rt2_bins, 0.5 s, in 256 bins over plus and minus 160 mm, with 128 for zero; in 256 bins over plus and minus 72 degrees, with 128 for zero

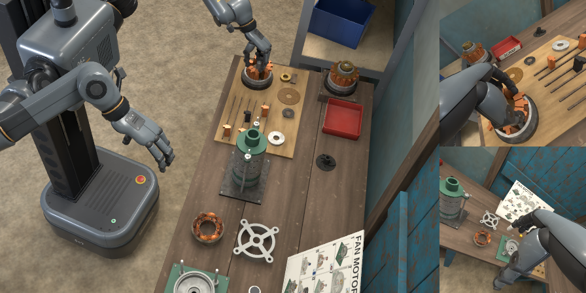R 478 -288 1185, 0 0 -100, 100 0 0, 96, tips 17 -13 122, 29 106 123, 6 107 125, -18 107 121. L 529 396 902, 0 -22 -97, -100 -5 1, 22, tips 17 -18 123, 26 -70 125, 6 -44 74, -13 -41 66. Base. Camera 877 -877 2143, -20 56 -80, 91 41 5

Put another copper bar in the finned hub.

0 128 128 128 128 128 128 0 128 128 128 128 128 128 128 128 128 128 128 128 133 111 157 131 127 122 208 128 127 128 128 128 128 128 128 128 128 128 128 128 128 128
